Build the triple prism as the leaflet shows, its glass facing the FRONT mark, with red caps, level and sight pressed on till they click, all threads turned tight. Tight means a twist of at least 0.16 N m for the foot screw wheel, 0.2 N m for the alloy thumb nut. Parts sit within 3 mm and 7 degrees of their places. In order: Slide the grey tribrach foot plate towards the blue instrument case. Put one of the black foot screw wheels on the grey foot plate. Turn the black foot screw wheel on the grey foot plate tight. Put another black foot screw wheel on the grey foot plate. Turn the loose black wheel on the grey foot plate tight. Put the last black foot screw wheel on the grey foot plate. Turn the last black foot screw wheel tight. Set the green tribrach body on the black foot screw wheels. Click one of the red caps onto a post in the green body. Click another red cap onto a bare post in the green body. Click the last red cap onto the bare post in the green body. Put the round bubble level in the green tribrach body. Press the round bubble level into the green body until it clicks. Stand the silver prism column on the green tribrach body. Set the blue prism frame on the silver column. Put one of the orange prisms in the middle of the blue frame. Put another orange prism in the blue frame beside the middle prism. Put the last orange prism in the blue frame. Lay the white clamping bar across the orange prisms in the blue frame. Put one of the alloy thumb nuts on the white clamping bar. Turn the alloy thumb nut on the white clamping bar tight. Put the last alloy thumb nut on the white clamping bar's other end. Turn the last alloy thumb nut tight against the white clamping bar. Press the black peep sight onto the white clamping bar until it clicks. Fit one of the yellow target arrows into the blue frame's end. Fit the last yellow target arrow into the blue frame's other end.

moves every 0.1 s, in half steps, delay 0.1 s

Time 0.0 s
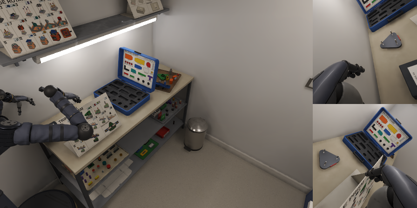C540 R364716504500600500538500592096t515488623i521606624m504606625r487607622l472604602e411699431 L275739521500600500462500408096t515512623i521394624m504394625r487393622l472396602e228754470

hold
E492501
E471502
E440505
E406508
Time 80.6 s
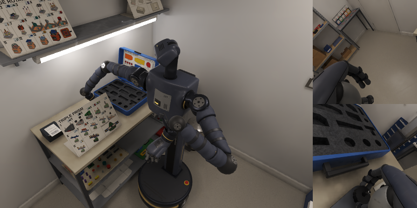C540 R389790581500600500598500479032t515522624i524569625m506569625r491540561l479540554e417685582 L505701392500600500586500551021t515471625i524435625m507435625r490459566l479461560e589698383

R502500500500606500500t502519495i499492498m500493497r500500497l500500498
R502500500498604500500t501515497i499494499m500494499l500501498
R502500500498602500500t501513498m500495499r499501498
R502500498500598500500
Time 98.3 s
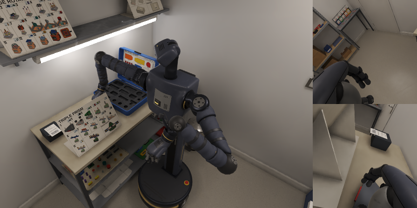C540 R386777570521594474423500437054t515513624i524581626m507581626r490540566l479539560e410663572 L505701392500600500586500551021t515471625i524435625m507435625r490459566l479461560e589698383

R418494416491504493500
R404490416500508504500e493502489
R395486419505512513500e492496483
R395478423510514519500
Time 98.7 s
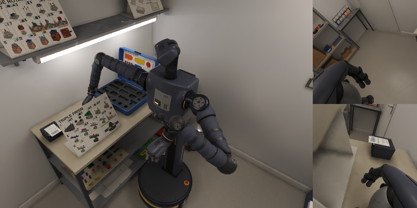C540 R368775552523592468420499439054t515513624i524582626m507581626r490540566l479539560e409664570 L505701392500600500586500551021t515471625i524435625m507435625r490459566l479461560e589698383

R395468425514516525500
R405456424516518526500
R417446424516518522500
R435436425514516517500
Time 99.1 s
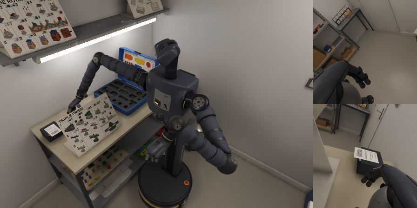C540 R348769538507596474415492448054t515513624i524582626m507581626r490540566l479539560e408661568 L505702392500600500586500551021t515471625i524435625m507435625r490459566l479461560e589698383

R455430425509514515500
R474432433503508510500
R487438445497504508500
R497432445491502507500
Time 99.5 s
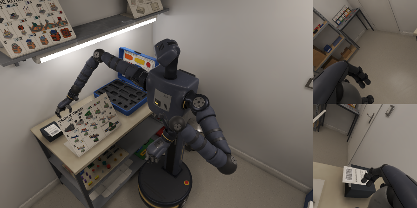C540 R337754521494598481412486455054t515513624i524582626m507581626r490540566l479539560e411655570 L505702392501600500586499551021t515471625i524435625m507435625r490459566l479461560e589698383

R506422438487500507500
R513410431483498508500
R521400428481498508500
R529388432479500510500e527494533
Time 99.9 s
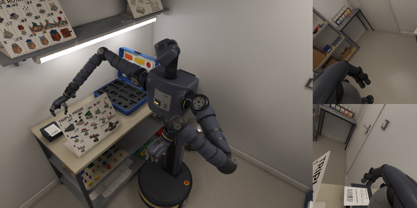C540 R338739509489596473412478457054t515513624i524582626m507581626r490540566l479539560e415657578 L505701392501600500586499551021t515471625i524435625m507435625r490459566l479461560e589698383

R532382445481504514500e531488533
R534378457478510518500e535494538
R535376471474518520500e537498538
R536378479468522523500
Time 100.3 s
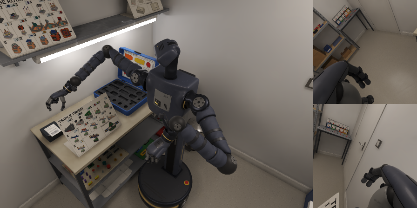C540 R345711496476588458414461467054t515513624i524582626m507581626r490540566l479539560e424655587 L505702392501600500586499551021t515471625i524435625m507435625r490459566l479461560e589699383

R538384484463522525500
R534406485464518521500
R527436489470512515500
R517468492483506508500
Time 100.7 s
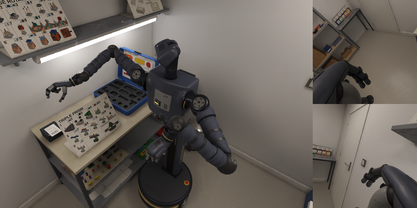C540 R351689492458572445418443489054t515513624i524582626m507581626r490540566l479539560e428659592 L505701392500600500586500551021t515471625i524435625m507435625r490459566l479461560e589699383

R507488495
R500498498498500500500
hold
hold
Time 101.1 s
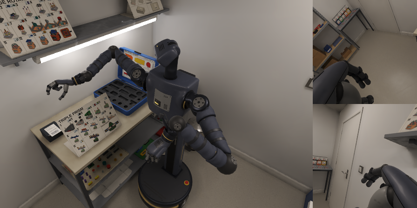C540 R353685491453566441420440496054t515513624i524582626m507581626r490540566l479539560e429660593 L505702392500600500586500551021t515471625i524435625m507435625r490459566l479461560e589699383

hold
B495500501
B483500502
B469500504
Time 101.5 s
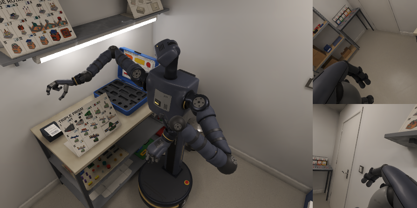C540 R353685491454566441420440496054t515513624i524582626m507581626r490540566l479539560e429660594 L506702393501600500586499551021t515471625i524435625m507435625r490459566l479461560e589699384

B456500505
B447500507
B441500508
B441500509
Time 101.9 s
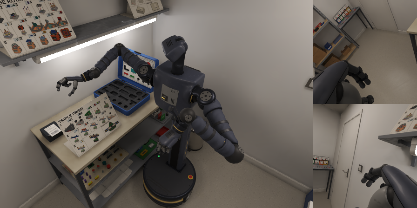C540 R367685504455566440420440494054t515513624i524582626m507581626r490540566l479539560e438660605 L521701408501600500585499553021t515471625i524435625m507435625r490459566l479461560e602699398

B445500508
B453500508
B464500506
B478500504
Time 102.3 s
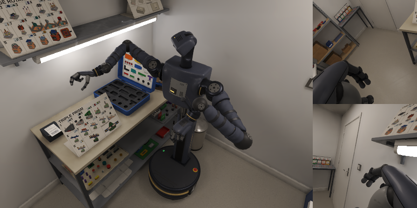C540 R381684518456565438421440493054t515513624i524582626m507581626r490540566l479539560e451660621 L537701426500600500584500555021t515471625i524435625m507435625r490459566l479461560e620699418

hold
R491506491
B500500500
B498500501
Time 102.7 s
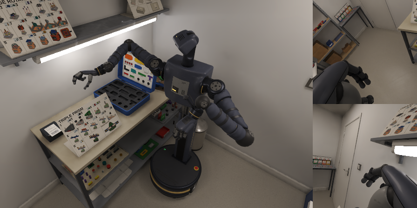C540 R382685519457566438420440492054t515513624i524582626m507581626r490540566l479539560e454661625 L539702427501600500584499555021t515471625i524435625m507435625r490459566l479461560e624699423

B496500501
B495500501
B494500501
B493500501
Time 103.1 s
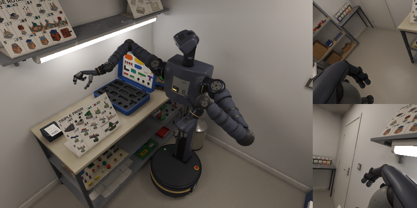C540 R385684521456565438421440492054t515513624i524582626m507581626r490540566l479539560e455660626 L542701430500600500583500555021t515471625i524435625m507435625r490459566l479461560e625699425

B492500501
B492500501
B491500501
B490500501
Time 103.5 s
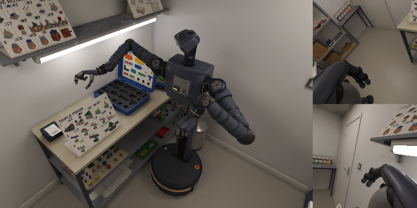C540 R386685522457566438420440492054t515513624i524582626m507581626r490540566l479539560e456661628 L543702432501600500583499555021t515471625i524435625m507435625r490459566l479461560e627699427

B490500502
B490500502
B490500502
B489500502
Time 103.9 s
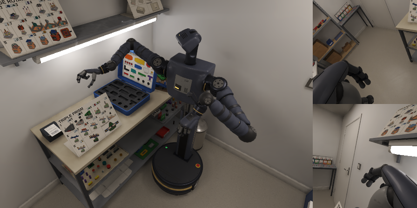C540 R389685525457566438421440491054t515513624i524582626m507581626r490540566l479539560e458660631 L546702435500600500583500556021t515471625i524435625m507435625r490459566l479461560e630699431

B489500502
B489500501
B489500501
B489500501
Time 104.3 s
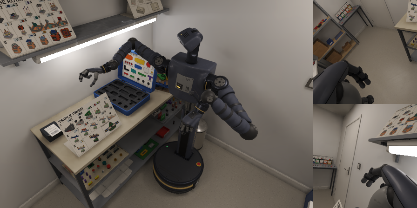C540 R392685528457566438421440491054t515513624i524582626m507581626r490540566l479539560e461660635 L550701440500600500583500556021t515471625i524435625m507435625r490459566l479461560e634699436

B490500502
B491500502
B491500502
B491500501
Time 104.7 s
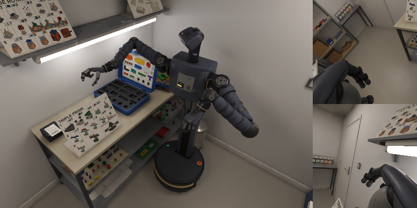C540 R394685531458566438421440491054t515513624i524582626m507581626r490540566l479539560e463661637 L553701442500600500583500556021t515471625i524435625m507435625r490459566l479461560e637699438

B492500501
B493500501
B494500501
B495500501
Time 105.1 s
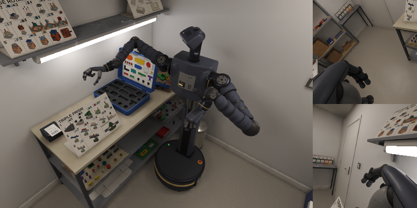C540 R396685533458566437421440490054t515513624i524582626m507581626r490540566l479539560e465661640 L555701445500600500582500557021t515471625i524435625m507435625r490459566l479461560e639699442

B496500501
B497500500
B498500500
hold
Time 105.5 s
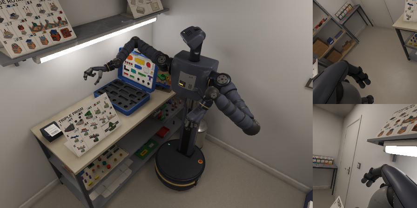C540 R397685534458566437421440490054t515513624i524582626m507581626r490540566l479539560e465661641 L556701446500600500582500557021t515471625i524435625m507435625r490459566l479461560e640699443

B499500500
hold
B498500500
B497500501
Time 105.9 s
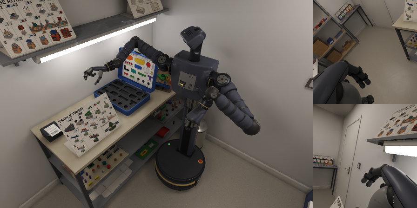C540 R397685534458566437421440490054t515513624i524582626m507581626r490540566l479539560e466661642 L556702447500600500582499557021t515471625i524435625m507435625r490459566l479461560e641699444

B496500501
B496500501
B495500500
B495500501
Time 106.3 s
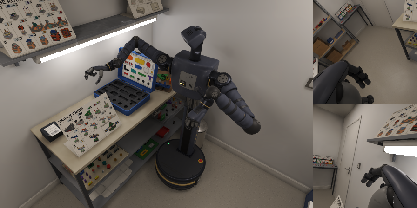C540 R399685535458566437421440490054t515513624i524582626m507581626r490540566l479539560e466660643 L558701448500600500582500557021t515471625i524435625m507435625r490459566l479461560e642699445

B495500501
B495500501
B495500500
B496500500
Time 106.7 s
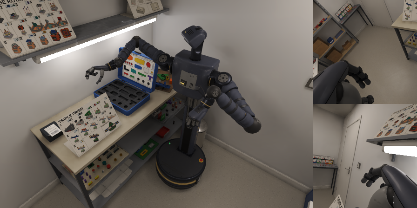C540 R400685537458566437421440490054t515513624i524582626m507581626r490540566l479539560e467661644 L559702450500600500582500557021t515471625i524435625m507435625r490459566l479461560e644699447

B497500501
B497500501
hold
hold
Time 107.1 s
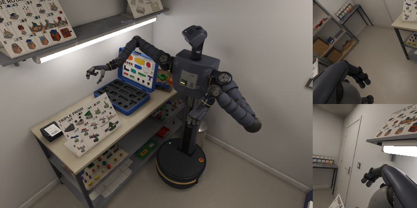C540 R401685537458566437421440490054t515513624i524582626m507581626r490540566l479539560e468661645 L560702451500600500582500557021t515471625i524435625m507435625r490459566l479461560e644699448

B500500496
B500500488
B500500476
R499500504 B500500464
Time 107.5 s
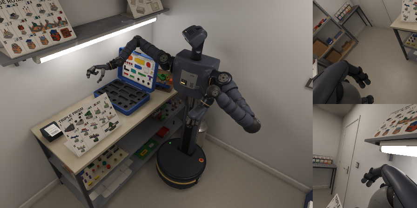C540 R400685543456566439420440492054t515513624i524582626m507581626r490540566l479539560e471661649 L556702451500600500584500555021t515471625i524435625m507435625r490459566l479461560e640699446

L498498502 B500500454
R499500506 B500500445
L498500502 B500500438
B500500431
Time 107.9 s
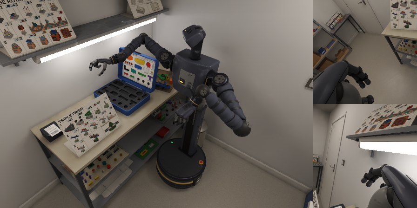C540 R398685573447566446420440505054t515513624i524582626m507581626r490540566l479539560e485660665 L538701457500600500591500541021t515471625i524435625m507435625r490459566l479461560e620699438

B500500426
R500500502 B500500422
B500500420
L500498502 B500500420
